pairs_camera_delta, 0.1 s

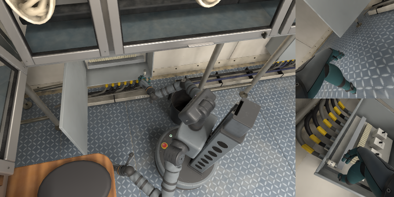R -16 -171 1660, 21 -74 64, -98 -20 9, 39, tips 15 21 124, 24 74 126, 6 75 125, -10 40 66, -21 39 59. L -237 472 1359, -17 47 87, 94 34 1, 96, tips 15 12 123, 21 -106 124, 4 -106 125, -13 -107 122, -28 -104 102. Camera 1642, 3 -51 -86

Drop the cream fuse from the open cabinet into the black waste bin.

R: position x=-4 y=-20 z=+30 rotation rx=+0.8 ry=-0.5 rz=-1.2 grip=+1 thumb thumb_x=+0 thumb_y=-2 thumb_z=+0 index index_x=+0 index_y=+0 index_z=-1 middle middle_x=+0 middle_y=+0 middle_z=+0 ring ring_x=+0 ring_y=+0 ring_z=+1 little little_x=+0 little_y=+0 little_z=+0 | L: position x=+0 y=+0 z=+0
